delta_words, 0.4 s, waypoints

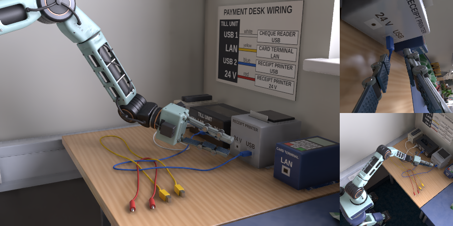R 140 315 912, 88 27 -38, 21 -96 -19, 28. Camera 372, 0 24 97, 100 0 0

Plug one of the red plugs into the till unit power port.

R left 44 up 20 near 33 tipaway 15 cw 22
